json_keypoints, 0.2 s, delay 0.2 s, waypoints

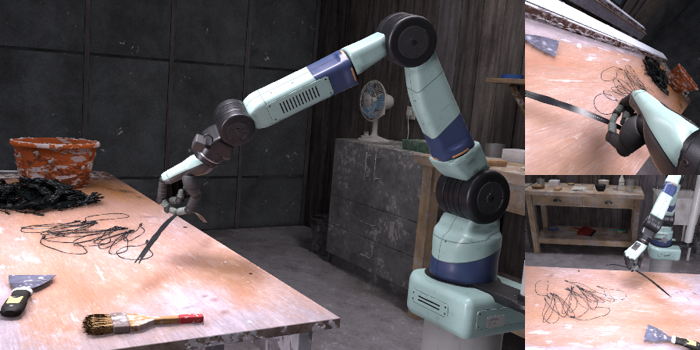R 255 597 99, 0 -1 -100, 74 67 -1, 0, tips 17 40 107, 19 50 108, 6 44 68, -10 41 61, -21 41 55. Camera -969 1055 387, 87 -47 -14, -46 -88 7
{"arm": {"points": [255.1, 598.5, 219.3, 247.6, 590.5, 99.3, 262.4, 603.9, 99.2], "thumb": [17.2, 39.9, 107.4], "index": [19.3, 49.9, 107.9], "middle": [6.2, 43.7, 67.7], "ring": [-9.9, 41.1, 60.6], "little": [-21.5, 40.6, 54.7]}}

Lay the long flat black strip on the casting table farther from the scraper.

{"arm": {"points": [273.1, 582.3, 156.0, 267.1, 573.4, 36.1, 278.9, 589.5, 35.9], "thumb": [17.6, 43.4, 105.5], "index": [19.9, 46.6, 106.1], "middle": [6.1, 43.6, 67.6], "ring": [-10.0, 41.3, 60.4], "little": [-21.1, 40.5, 54.6]}}
